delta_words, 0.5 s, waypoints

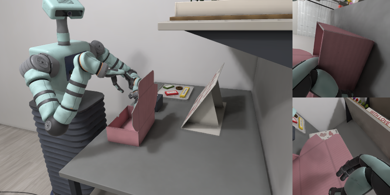R -100 314 860, 38 92 -1, 87 -36 35, 26, tips 13 20 104, 17 58 106, 3 58 105. L -33 555 1039, 48 86 -17, 33 0 95, 26, tips 13 -20 105, 18 -59 106, 4 -59 106. Base. Camera 578, -1 39 92, 100 3 0

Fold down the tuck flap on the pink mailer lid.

R right 20 up 60 away 10 tipaway 10 cw 19 tipright 2 open 1t500499500i500499500m500499500 L right 2 down 4 tipnear 1 tipright 1 open 1t500500500i500500500m500500500 B500500500
